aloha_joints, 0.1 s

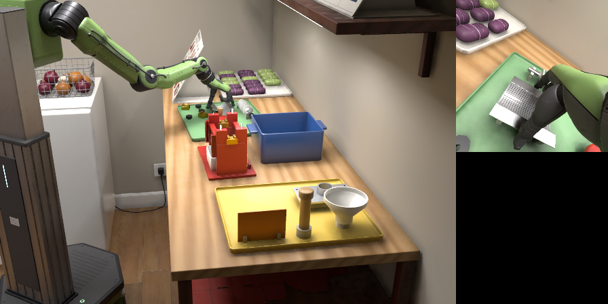R joints 35 25 57 -62 42, 639 -444 38, 7 5 -100, 65 -76 0, 70, tips 15 -11 123, 15 104 124, 6 44 75, -10 40 67. Torso joints 789. Base. Camera -1261 -1454 763, 81 42 -40, 45 -89 -1
[0.607, 0.428, 1.003, -1.089, 0.734, 0.73, 0.015, -0.011, 0.123, 0.015, 0.104, 0.124, 0.006, 0.044, 0.075, -0.010, 0.040, 0.067, 0.789, 0.000, 0.000, 0.000]

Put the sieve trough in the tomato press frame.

[0.607, 0.428, 1.003, -1.089, 0.734, 0.69, 0.015, -0.007, 0.124, 0.015, 0.099, 0.125, 0.006, 0.044, 0.075, -0.010, 0.040, 0.067, 0.789, 0.000, 0.000, 0.000]
